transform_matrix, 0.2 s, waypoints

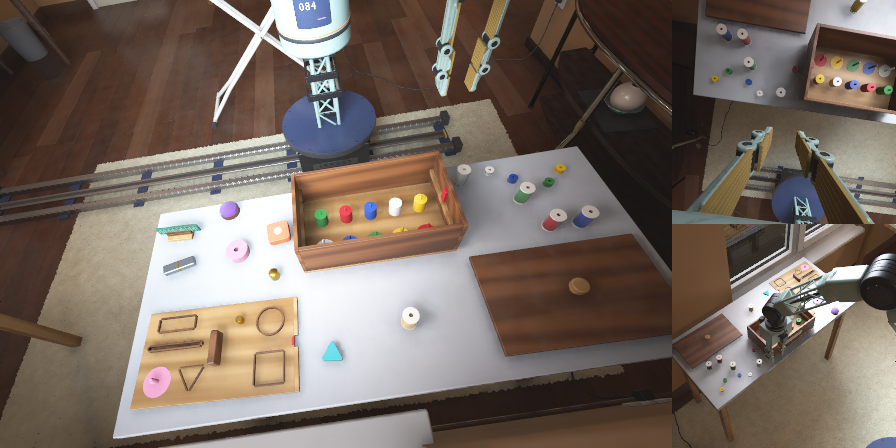R 802 252 957, -2 -1 -100, 0 -100 1, 46. Camera 1353 -27 1363, -54 -2 -84, 13 99 -10
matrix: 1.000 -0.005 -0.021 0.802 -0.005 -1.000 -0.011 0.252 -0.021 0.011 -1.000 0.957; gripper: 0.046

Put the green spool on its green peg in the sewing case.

matrix: 1.000 0.000 0.000 0.881 0.000 -1.000 0.000 0.312 0.000 0.000 -1.000 0.927; gripper: 0.044
